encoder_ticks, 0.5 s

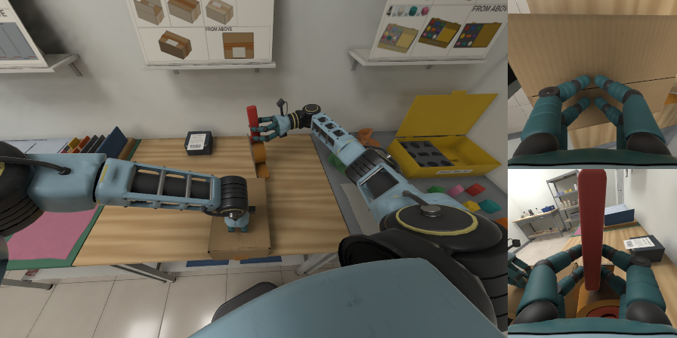R joints 45 45 -34 53 135 -82 11, 583 -260 238, 23 96 -16, 94 -26 -22, 15, tips 19 -16 129, 19 15 130, -19 15 130, -19 -16 131. L joints 104 -4 -117 105 -97 58 84, 344 -92 121, 18 -9 -98, 87 -44 21, 4, tips 19 10 132, 19 -11 131, -19 -10 131, -19 11 131. Torso joints 767. Base. Head -26 50. Camera 122 -35 642, 57 -28 -77, -44 -90 0
2562,2555,1663,2653,3582,1113,2176,15,19,-16,129,19,15,130,-19,15,130,-19,-16,131,3228,2004,716,3246,948,2709,3006,4,19,10,132,19,-11,131,-19,-10,131,-19,11,131,767,0,0,2048,1754,2622

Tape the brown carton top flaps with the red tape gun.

2509,2506,1686,2696,3611,1249,2240,1,18,6,119,19,-21,107,-19,-21,106,-19,22,106,3222,2001,709,3241,939,2703,3009,10,19,10,132,19,-16,133,-19,-18,133,-19,10,131,767,0,0,2048,1755,2622
